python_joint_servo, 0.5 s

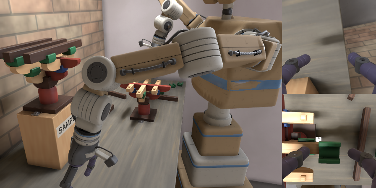R joints 136 8 -105 128 -67 18 -46, 320 -125 185, 24 -7 -97, -27 -96 0, 59, tips 0 -38 146, 0 38 147. L joints 104 41 -125 53 -57 26 -6, 543 456 62, 24 -11 -97, 43 90 0, 58, tips 0 38 146, 0 -37 146. Torso joints 430. Base. Camera 402 909 487, -4 -93 -37, -100 4 1
right.servo_j([2.379, 0.144, -1.839, 2.240, -1.171, 0.321, -0.800])
right.gripper.move(0.059)
right.move_thumb(0.000, -0.038, 0.146)
right.move_index(0.000, 0.038, 0.147)
left.servo_j([1.822, 0.714, -2.185, 0.925, -0.986, 0.448, -0.097])
left.gripper.move(0.058)
left.move_thumb(0.000, 0.038, 0.146)
left.move_index(0.000, -0.037, 0.146)
torso.move(0.430)
base.move(0.000, 0.000, 0.000)

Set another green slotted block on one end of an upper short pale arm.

right.servo_j([2.513, 0.344, -1.786, 2.296, -1.198, 0.540, -0.909])
left.servo_j([1.824, 0.714, -2.184, 0.926, -0.988, 0.448, -0.096])
left.gripper.move(0.059)
left.move_index(0.000, -0.038, 0.146)
